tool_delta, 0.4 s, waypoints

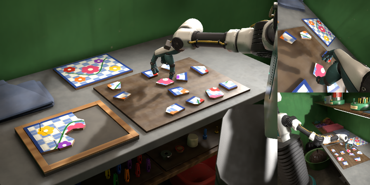R 88 690 1362, 0 100 0, -74 0 67, 60, tips 15 9 124, 23 84 126, 6 84 126, -10 40 66, -22 39 59. Base. Camera 1599, 0 49 87, 100 1 0

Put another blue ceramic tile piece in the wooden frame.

R495500502500500501501t500500500i500500500m500499500r500500500l501501499 B500500500
